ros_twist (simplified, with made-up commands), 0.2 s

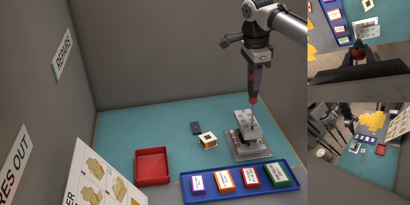R 565 -28 273, 1 -1 -100, 4 -100 1, 31. Base. Camera 846 821 785, 2 -85 -53, -99 6 -13

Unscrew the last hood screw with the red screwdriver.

twist: {linear: {x: 0.005, y: 0.003, z: -0.001}, angular: {x: 0.04, y: 0.01, z: 2.25}}
gripper: {position: 0.022}
cmd_vel: {linear: {x: 0.000, y: 0.000}, angular: {z: 0.00}}
